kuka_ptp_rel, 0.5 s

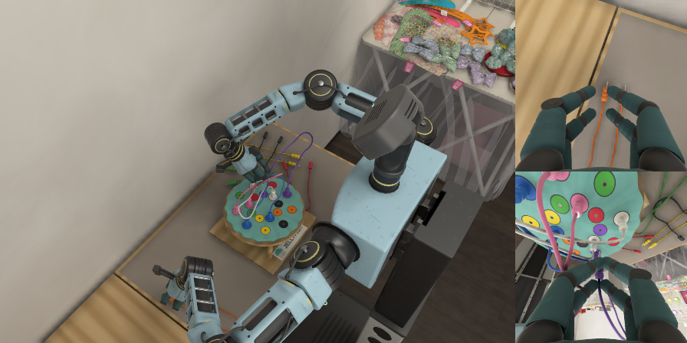R joints 102 -3 -115 66 -58 105 -74, 415 -33 220, -39 -39 -83, 72 -69 -1, 0, tips 19 -2 131, 19 7 132, -19 5 132, -19 -11 132. L joints 51 86 -81 123 -136 57 -17, 424 383 86, 40 15 -91, 33 -94 -1, 14, tips 19 15 131, 19 -15 131, -19 -15 131, -19 15 131. Torso joints 753. Base. Camera -92 681 1360, 36 -49 -79, -80 -60 0

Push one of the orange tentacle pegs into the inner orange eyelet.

R: PTP_REL {A1 -3.27, A2 -1.20, A3 -1.47, A4 -1.96, A5 -2.02, A6 -1.87, A7 -0.60}
L: PTP_REL {A1 -3.11, A2 -1.73, A3 -1.85, A4 -2.88, A5 -7.54, A6 -5.37, A7 2.09}
L: GRIP(14.0)
